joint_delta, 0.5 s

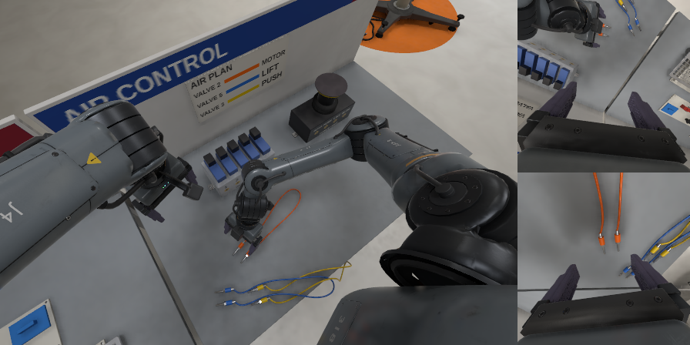R joints 30 46 -65 109 -61 -29 42, 332 -130 101, 2 34 -94, -100 6 0, 94. L joints 127 -12 -127 88 -45 37 -167, 455 -86 397, 0 0 -100, 0 100 0, 94. Torso joints 604. Base. Camera 197 -50 896, 26 -35 -90, -80 -59 0

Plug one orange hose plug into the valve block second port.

R478481486441553500436453 B500500500
